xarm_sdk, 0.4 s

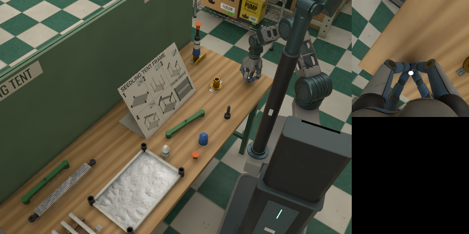R 496 340 33, 0 0 -100, 23 97 0, 13, tips 0 -14 157, 16 0 158, 0 17 158, -16 0 157. Base. Camera -911 156 1336, 58 26 -77, 41 -91 0
arm.set_servo_cartesian([495.6, 340.2, 32.9, 179.8, 0.2, 166.9])
arm.set_gripper_position(68)
arm.move_thumb(0.0, -14.5, 157.4)
arm.move_index(16.3, 0.0, 157.8)
arm.move_middle(0.0, 17.3, 157.7)
arm.move_ring(-15.8, 0.0, 156.8)
base.move(0.0, 0.0, 0.0)

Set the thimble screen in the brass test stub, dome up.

arm.set_servo_cartesian([479.5, 362.8, 77.5, 179.8, 0.2, 166.9])
arm.set_gripper_position(0)
arm.move_thumb(0.0, -7.4, 154.2)
arm.move_index(4.3, 0.0, 152.2)
arm.move_middle(0.0, 5.3, 151.6)
arm.move_ring(-6.1, 0.0, 152.1)
base.move(0.1, 0.0, 0.0)
